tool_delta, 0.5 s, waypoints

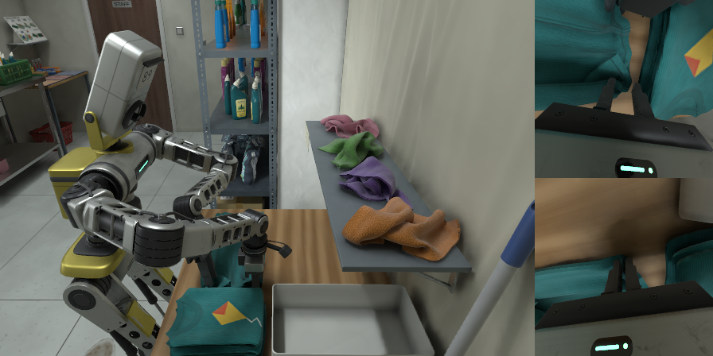R -39 713 766, 0 100 5, -2 5 -100, 7. L -163 682 753, 25 93 -26, -15 -23 -96, 30. Base. Camera 1559, 0 45 89, 100 1 0

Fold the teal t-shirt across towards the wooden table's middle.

R500500501500500500501 L489497489523496511504 B500500500
